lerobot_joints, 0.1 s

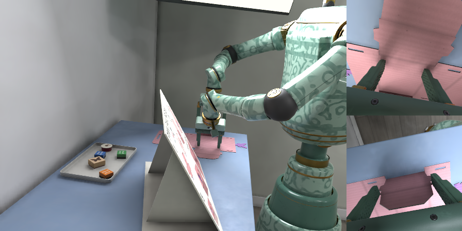R joints 69 38 -92 107 93 -95 22, 403 -151 69, 1 0 -100, -98 19 -1, 98. L joints 56 16 -81 80 90 -76 -21, 427 -19 16, -7 -37 -92, 98 -20 0, 70. Torso joints 378. Base. Camera 637 1104 467, -5 -96 -29, -100 4 5
{"right_j1.pos": 69.3, "right_j2.pos": 37.7, "right_j3.pos": -91.8, "right_j4.pos": 106.9, "right_j5.pos": 93.4, "right_j6.pos": -95.3, "right_j7.pos": 21.9, "right_grip.pos": 89, "left_j1.pos": 56.4, "left_j2.pos": 16.0, "left_j3.pos": -80.5, "left_j4.pos": 79.6, "left_j5.pos": 90.1, "left_j6.pos": -75.6, "left_j7.pos": -21.4, "left_grip.pos": 64, "t1.pos": 377.7, "forward.pos": 0.0, "left.pos": 0.0, "turn_left.pos": 0.0}

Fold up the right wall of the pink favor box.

{"right_j1.pos": 69.3, "right_j2.pos": 37.7, "right_j3.pos": -91.8, "right_j4.pos": 106.5, "right_j5.pos": 93.6, "right_j6.pos": -95.3, "right_j7.pos": 21.5, "right_grip.pos": 86, "left_j1.pos": 55.9, "left_j2.pos": 15.8, "left_j3.pos": -80.7, "left_j4.pos": 78.9, "left_j5.pos": 89.1, "left_j6.pos": -75.0, "left_j7.pos": -21.8, "left_grip.pos": 64, "t1.pos": 377.3, "forward.pos": 0.0, "left.pos": 0.0, "turn_left.pos": 0.0}
